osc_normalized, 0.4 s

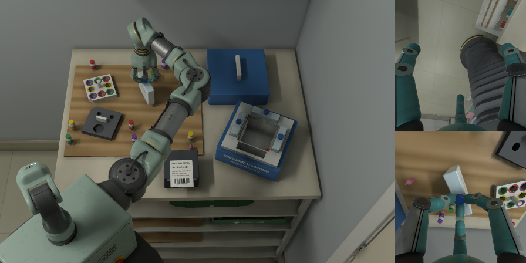R 409 -618 962, 0 0 -100, 95 32 0, 13, tips 0 -18 145, 13 8 144, -9 5 144. L 450 56 1085, 0 0 -100, 0 -100 0, 142, tips 0 82 147, 71 -41 147, -71 -41 147. Base. Camera -449 110 2362, 34 -42 -84, -74 -67 4

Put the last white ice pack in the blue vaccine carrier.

[-0.548, -0.065, 0.168, -0.001, -0.009, 0.187, 1.00, 0.000, 0.000, 0.000, 0.000, 0.000, 0.000, 0.000, 0.000, 0.000, -0.004, 0.000, 0.002, 0.000, 0.000, 0.000, -1.00, 0.000, 0.000, 0.000, 0.000, 0.000, 0.000, 0.000, 0.000, 0.000, 0.000, 0.000, 0.000]
